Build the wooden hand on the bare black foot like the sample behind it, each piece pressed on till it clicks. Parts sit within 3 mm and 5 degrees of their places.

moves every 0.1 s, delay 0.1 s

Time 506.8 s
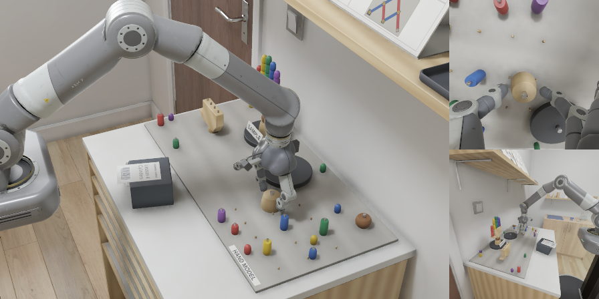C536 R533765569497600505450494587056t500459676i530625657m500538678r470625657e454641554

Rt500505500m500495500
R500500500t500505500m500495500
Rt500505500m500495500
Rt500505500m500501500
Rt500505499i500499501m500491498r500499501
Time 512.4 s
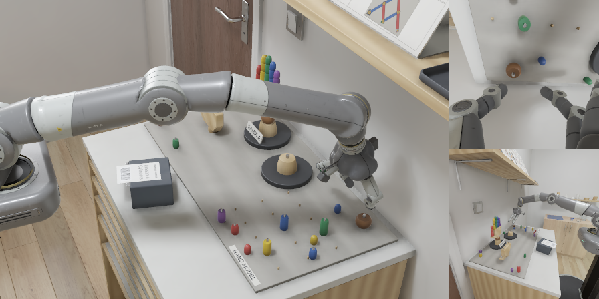C536 R586752553525595521454493589060t500457676i530623659m500540678r470622659e470672539

R508511493500502498500r500504496
hold
R500500501
hold
hold
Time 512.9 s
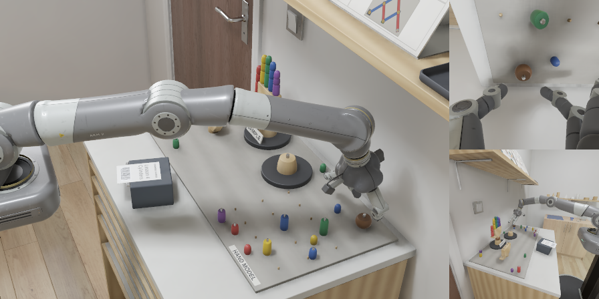C536 R589756550528594521456493590060t500457676i530623659m500540678r470622659e472680537

R500514501498500499500t500504500i500502498m500496501r500503498
R499527501496501498500t500505500
R499531501495502498500t500505500m500495500
R500523501496502497500t500505500m500495500
R500514501t500505500m500494500
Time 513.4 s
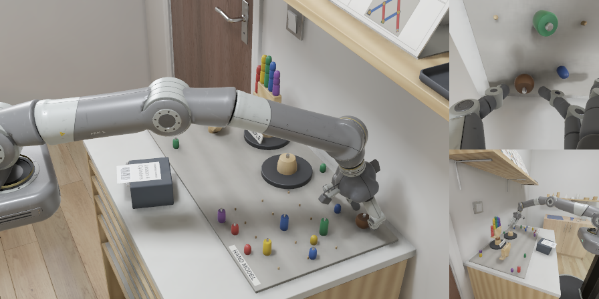C536 R589767550530594515458499591052t500461676i530622659m500536678r470624657e472679539

R500506501t500506500m500495500
R500502500499500500500t500506500m500495500
Rt500506500m500495500
Rt500506500m500495500
Rt500501500m500499500
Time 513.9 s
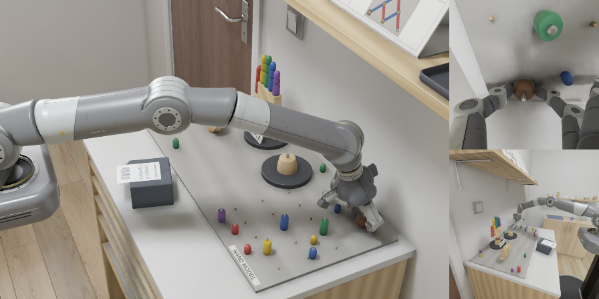C536 R589769551532594513458501591038t500468676i530622659m500530678r470625657e472679540

Rt500510497i500501499m500484495r500497503
Rt500521492i500497502m500467486r500493506
R499499500t500530487i500494505m500456478r500493506
R499490500502499501500t500529488i500492506m500458479r500492506
R498479503503499501500t500529488i500494504m500457479r500492506
R489474514503498501500i500496503r500492506e493472505
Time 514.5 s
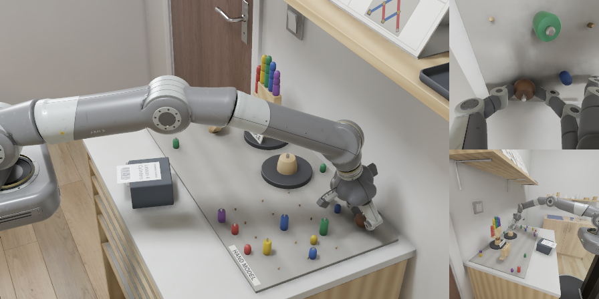C536 R589768551531594514458500591033t500471675i530614666m500527677r470618663e472678539

R478474528503497502500i500499501r500492505
R471474536r500492505
R469475536500498501500r500492505
R468477538500497500500r500492505
R468481540500497500500i500499500r500492504
